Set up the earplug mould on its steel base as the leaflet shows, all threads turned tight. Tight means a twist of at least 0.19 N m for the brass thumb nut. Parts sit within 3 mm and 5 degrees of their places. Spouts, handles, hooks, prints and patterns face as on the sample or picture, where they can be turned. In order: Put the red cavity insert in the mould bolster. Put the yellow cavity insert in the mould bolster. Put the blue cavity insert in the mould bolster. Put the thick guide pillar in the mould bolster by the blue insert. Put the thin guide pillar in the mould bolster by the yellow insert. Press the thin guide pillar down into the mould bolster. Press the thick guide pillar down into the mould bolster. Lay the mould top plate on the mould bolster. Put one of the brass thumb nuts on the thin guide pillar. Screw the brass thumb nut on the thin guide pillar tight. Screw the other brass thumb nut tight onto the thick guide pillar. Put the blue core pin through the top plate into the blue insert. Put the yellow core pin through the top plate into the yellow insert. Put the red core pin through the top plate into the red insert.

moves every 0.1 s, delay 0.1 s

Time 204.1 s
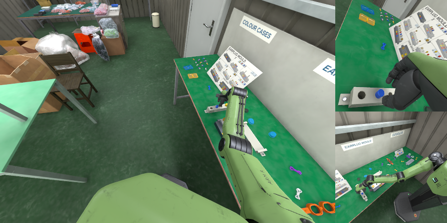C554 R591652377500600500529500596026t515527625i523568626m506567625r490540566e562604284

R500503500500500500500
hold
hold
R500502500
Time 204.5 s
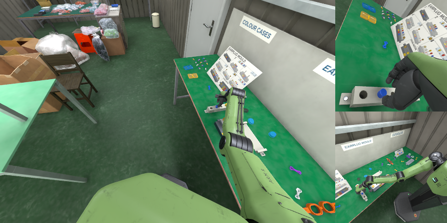C554 R591653378500600500529500596026t515527625i523568626m506567625r490540566e563604284

R500505501
R500509502
R500512503500501501500
R500514502
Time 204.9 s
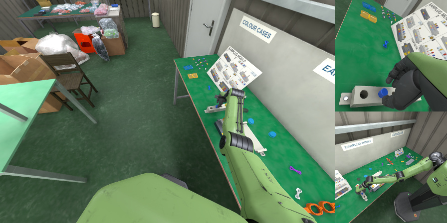C554 R591655378500600500529500596026t515527625i523568626m506567625r490540566e563604285

R500514501t500506500i500495500m500496500
R500511500t500507500m500490500
R500507500i500494500m500495500
Rt500505500i500494500m500495500
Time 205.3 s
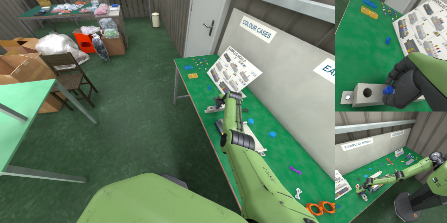C554 R591661378499600500530500596018t515531625i523564626m506563625r490540566e563602286

Rt500502499i500499500m500499500
Rt500507498i500498499m500497499r500500499
Rt501511496i499496498m500495498r500500497
R500499500t501513496i499495498m500494497
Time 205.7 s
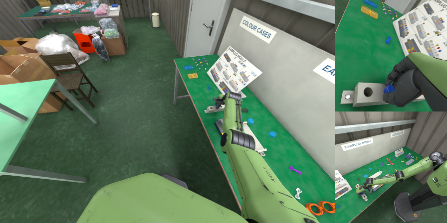C554 R591662379500600500530500596013t516533625i524561626m506560625r490540566e563602286

R500494500t501513496i499494498m500493497r500500497
R500488500r500500497
R500482500502500499500
R500478498504500498500t500513496r500500497
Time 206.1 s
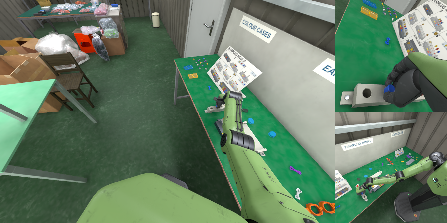C554 R591658378500600500530500596011t516534624i523560625m506560625r490540561e563603285

R500475493508501497500
R501475486511502496500r500501497
R502477476514503495500
R503480468516504495500
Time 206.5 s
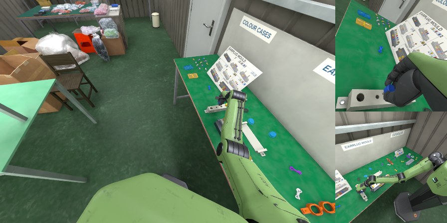C554 R591649376503599511530488595010t516535624i524560625m506560625r490541558e560612278

R504486460516505494500t501513496m499492497r500501499
R505490456514505495500
R506493452507505497500
R508495449502506499500m500493497r500501499
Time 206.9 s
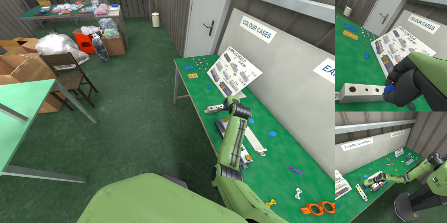C554 R593642361513594533535465587010t516535624i524560625m506559625r490542557e556627258

R508498448499506501500
R508500447498507501500
R509501448496507502500
R508501452493508504500
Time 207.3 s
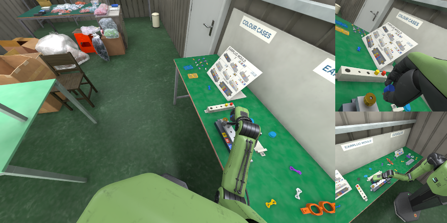C554 R596640338516593532542464583010t516535624i524560625m506559625r490543556e558634238

R508502459490509506500
R507503466488510508500
R507504471487512509500
R507505473488512509500
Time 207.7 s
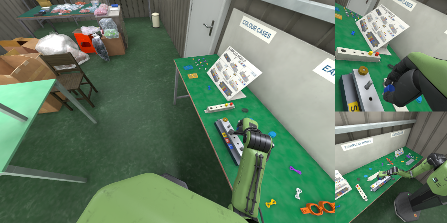C554 R599641320512598518555478580010t516535624i524560625m506559625r490543556e564634228

R506507476490512508500
R504509481492511507500
R503511488495507505500
R502511494497503502500
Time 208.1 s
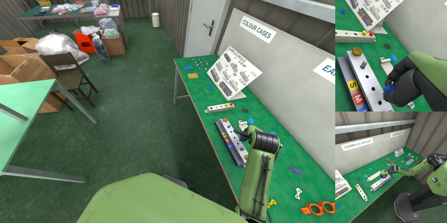C554 R601645309502600503570497571010t516535624i524560625m506559625r490543556e569632227

R501507498
R500503499
hold
R500500500
